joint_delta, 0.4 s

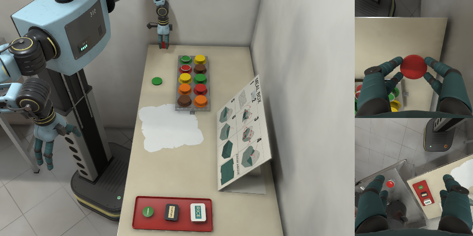R joints 85 114 -72 139 101 -97 -64, 267 -392 373, 0 0 -100, 0 100 0, 112, tips 19 -66 131, 19 66 131, -19 66 131, -19 -66 131. L joints 32 107 -106 100 108 -17 -90, 112 569 69, 0 0 -100, -39 92 0, 41, tips 19 28 131, 19 -29 131, -19 -31 131, -19 29 131. Torso joints 896. Base. Camera 814 -712 1134, -28 58 -76, 90 44 0

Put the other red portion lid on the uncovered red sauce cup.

R500501500500501500499500 L461460667557283387782485t500496499i500506499m500508499r500494499 B500500500
